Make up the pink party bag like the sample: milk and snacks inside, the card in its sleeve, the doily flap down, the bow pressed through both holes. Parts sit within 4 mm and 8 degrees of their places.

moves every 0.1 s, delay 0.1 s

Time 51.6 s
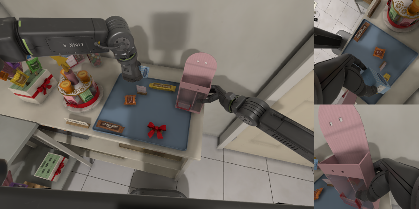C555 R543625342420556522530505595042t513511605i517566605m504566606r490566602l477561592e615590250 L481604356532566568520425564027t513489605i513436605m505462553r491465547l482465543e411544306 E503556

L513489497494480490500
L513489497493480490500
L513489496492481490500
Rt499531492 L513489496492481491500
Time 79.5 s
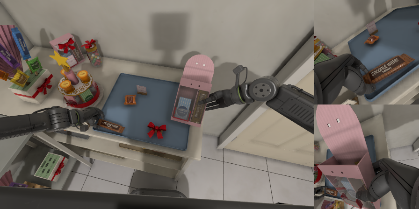C555 R539618329407534485519578560042t512511605i518566605m503566605r489566602l477561591e618579258 L435654327520598494471500404018t513482605i513440605m505463560r492466553l482467548e376567266 E503556

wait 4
L501499499
hold
hold
L503485498
Rt502531492l500500501 L507469497
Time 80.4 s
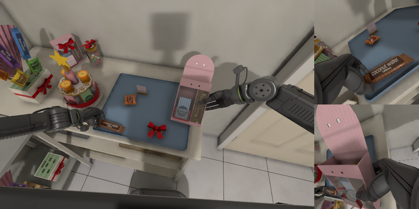C555 R539618329407534485519578560042t512511605i518566605m503566605r489566602l477561591e618579258 L436653327520598494471500404018t513482605i512440605m505463559r492466553l482467548e376566266 E503556

L515454494
L522447492
L528443491
L528444491
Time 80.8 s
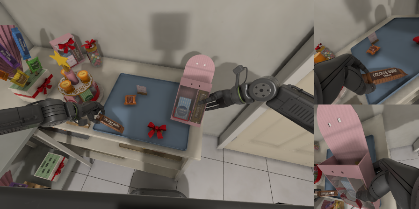C555 R539618329407534485519578560042t512511605i518566605m503566605r489566602l477561592e618579258 L442636326520598494472500404018t513482605i512440605m505463559r492466553l482467548e374561263 E503556

L520460492
hold
hold
hold
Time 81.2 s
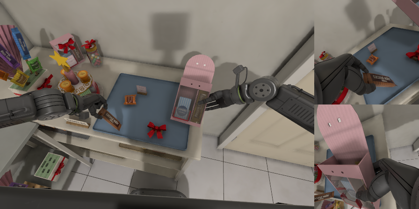C555 R539618329407534485519578560042t512511605i518566605m503566605r489566602l477561592e618579258 L447626324520598494472500404018t513482605i512440605m505463559r492466553l482467548e373559262 E503556

hold
R501500502506500498500 L510491500506504496500
R502502505513500496500 L519483501512508492500
R503503508517500495500 L526477501516510489500
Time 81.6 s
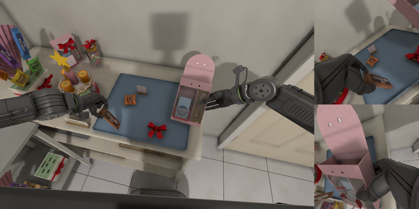C555 R539619330408537487520574565042t512511605i518566605m503566605r489566602l477561592e618579258 L450623324523597499468507406018t512482605i512440605m505463559r492466553l482467548e373559262 E503556

R503504508519500495500 L527475501517511488500
R503504509519500494500 L527475501518511488500
R503504509519500494500 L527476501518511489500
R503504509519500494500 L528476502517512489500
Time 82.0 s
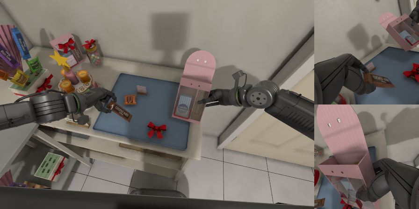C555 R541621334411546496525556579042t512511605i518566605m503566605r489566602l477561592e618580256 L460615326537592515459531414018t512482605i512440605m505463559r492466553l482467548e373560261 E503556

R503504508519500494500 L528476502516513489500
R503505508519500494500 L529476502515514490500
R503504508519500495500 L529477502515515491500
R502504508518500495500 L529477503514516492500
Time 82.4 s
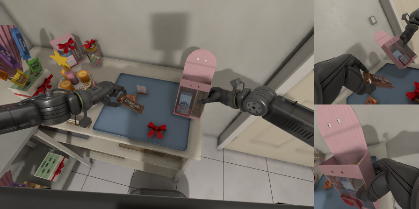C555 R542623338415552507528534590042t512511605i518566605m503566605r489566602l477561592e618582254 L470606327551583524450551429018t512482605i512440605m505463559r492466553l482467548e374563264 E503556

R502504508518500495500 L529477504513517493500
R503505508519500494500 L530477504512518494500
R503505508518500494500l502500499 L530477505512519495500
R502503505513500496500 L531478504511520496500
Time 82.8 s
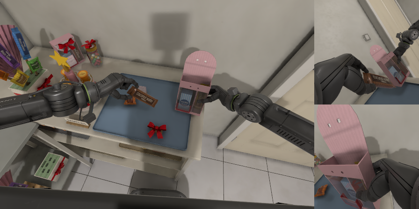C555 R543625341419555518529511595042t512511605i518566605m503566605r489566602l477561592e616587251 L481598329562575523442564450018t512482605i512440605m505463559r492466553l482467548e378565271 E503556

L532478504511520498500
L532478504510520500500
L533478505509520502500e523484538
L533479505509519504500e525477538
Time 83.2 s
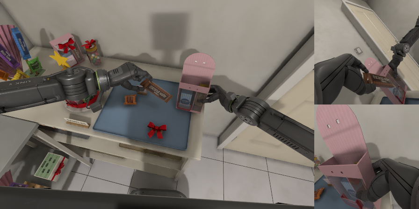C555 R543625342420555522529505595042t512511605i518566605m503566605r489566602l477561591e615589250 L493591330568572517433569473018t512482605i512440605m505463559r492466553l482467548e384561283 E503556

L534480505508519507500e530474539
L534480505508518509500e533467539
L535481504508518511500e537462536
R500499498 L535482504508517512500
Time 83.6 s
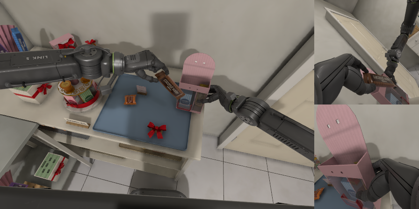C555 R543625342420555522530506595042t512511605i518566605m503566605r489566602l477561591e615589250 L505585332563577509423564496018t512482605i512440605m505463559r492466553l482467548e395550296 E503556

L536482504508516514500
L536483504508514515500
L536483504508512516500
L536484503508510518500
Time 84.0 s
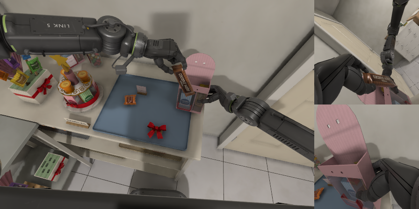C555 R543625342420555522530506595042t512511605i518566605m503566605r489566602l477561591e615589250 L517579334550586506414549517018t512482605i512440605m505463559r492466553l482467548e411535305 E503556

L536485503509508519500
L536486503509506520500
L536486503510504520500
L536487503510504521500
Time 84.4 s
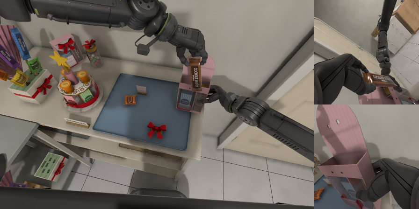C555 R543625342420555522530506595042t512511605i518566605m503566605r489566602l477561591e615589250 L529575335530595511408525528018t512482605i512440605m505463559r492466553l482467548e432519306 E503556

L535488504509503520500
Rr501496500l500500501 L533494511507503515500
L528500518505502510500
L518502516
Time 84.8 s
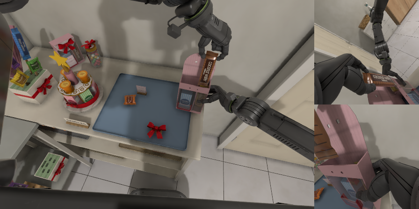C555 R543625342420555522530506595042t512511605i518566605m503566605r490566602l477561592e615589250 L540573340511598519406504533018t512482605i512440605m505463559r492466553l482467548e452512304 E503556

hold
hold
hold
hold
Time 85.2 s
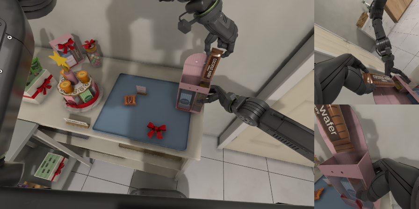C555 R543625342420555522530506595042t512511605i518566605m503566605r490566603l477561592e615589250 L543573342509598520406502534018t512482605i512440605m505463559r492466553l482467548e456514304 E503556

hold
hold
L498500500
hold
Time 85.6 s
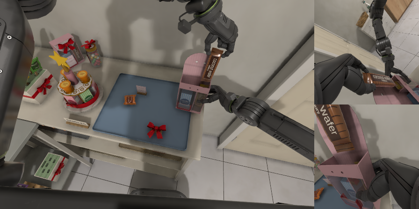C555 R543625342420555522529506595042t512511605i518566605m503566605r490566603l477561592e615589250 L543573342509598520406502534018t512482605i512440605m505463559r492466553l482467548e456514304 E503556

hold
hold
hold
L497509498503498498500
L495518497505497496500
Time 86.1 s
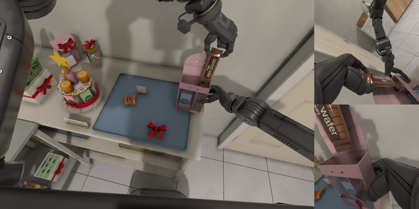C555 R543625342420555522529506595042t512511605i518566605m503566605r490566603l477561592e615589250 L542574342510597520406502534018t512482605i512440605m505463559r492466553l482467548e456514305 E503556

L496526495
Rl502500499 L499530494
L501534495
R499499499499500501500 L501537496
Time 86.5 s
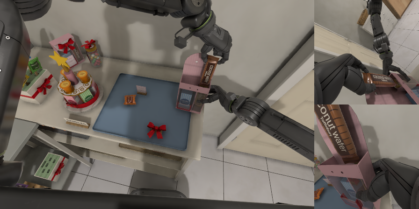C555 R543625342420555522529506595042t512511605i518566605m503566605r490566603l477561592e615589250 L542583341512596524405504531018t512482605i512440605m505463559r492466553l482467548e455517306 E503556

R499499497496500502500 L501528499
R497498494491500503500 L500517501499500500500
R496497491487500504500 L500509503
R496496490485500504500 L500507505498500500500
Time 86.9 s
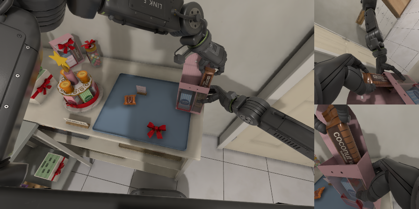C555 R542625341418555518529513595042t512511605i518566605m503566605r490566603l477561591e616587251 L543592341512596524405504531018t512482605i512440605m505463559r492466553l482467548e456521308 E503556

R496496489484500505500 L501508505
R496496489483500505500e504486509 L501508504498500500500
R496495489482500506500e504486508 L501509503498500501500
R496495489482500506500 L500509502498500501500
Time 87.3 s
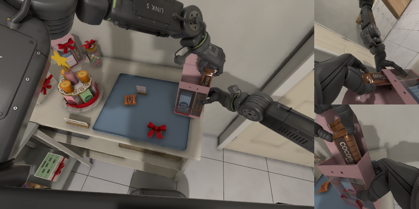C555 R541624337415552508528533590042t512511605i518566605m503566605r490566603l477561591e617582254 L543595343512597521405505531018t513482605i512440605m505463559r492466553l482467548e457525310 E503556

R496494489482500506500 L500509501498500501500e503516505
R496493489481500506500 L499509500498500500500
R496492489481500506500 L499508499498500500500
R496491490482500506500 L498508499498500501500
